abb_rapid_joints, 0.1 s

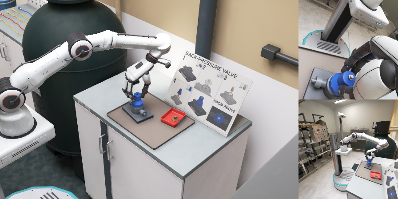R joints 21 57 48 -54 143 129, 604 -231 976, 0 -2 -100, -89 45 -1, 27, tips 21 43 176, 34 91 177, 8 92 177, -15 61 79, -31 59 72. Torso joints 565. Camera -477 -1286 2055, 60 54 -59, 68 -73 2
MoveAbsJ [21.1,57.5,48.5,-54.3,143.4,129.4], vmax, fine, tool0;
g_MoveTo 27.1;
Set_thumb [21.2,43.3,175.9];
Set_index [33.6,91.3,177.4];
Set_middle [8.2,92.0,177.4];
Set_ring [-14.6,61.2,79.4];
Set_little [-31.1,59.5,72.1];
Set_torso [565.4];

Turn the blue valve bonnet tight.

MoveAbsJ [21.8,57.5,48.4,-52.3,143.5,131.6], vmax, fine, tool0;
g_MoveTo 26.5;
Set_thumb [21.3,42.1,176.0];
Set_index [33.6,92.4,177.4];
Set_middle [8.5,92.9,177.3];
Set_ring [-14.6,61.0,79.4];
Set_little [-30.2,59.1,72.8];
